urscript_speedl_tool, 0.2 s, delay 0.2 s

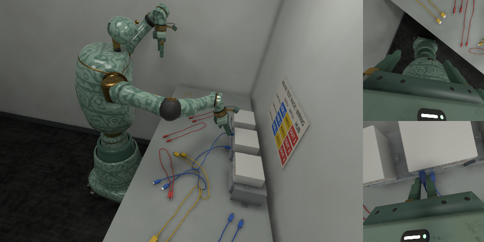R 308 678 821, 50 86 -11, -21 -1 -98, 15. L -98 400 1208, 0 100 0, 18 0 -98, 110. Base. Camera 793, 4 60 80, 100 -7 0

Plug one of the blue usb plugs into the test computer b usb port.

speedl(in_tool([0.000, -0.002, -0.002, -0.03, -0.01, -0.02]), a=5) # right
rq_move(191) # right
speedl(in_tool([0.000, 0.000, 0.000, 0.00, 0.00, 0.00]), a=5) # left
rq_move(0) # left
set_base([-0.002, 0.000, 0.00])
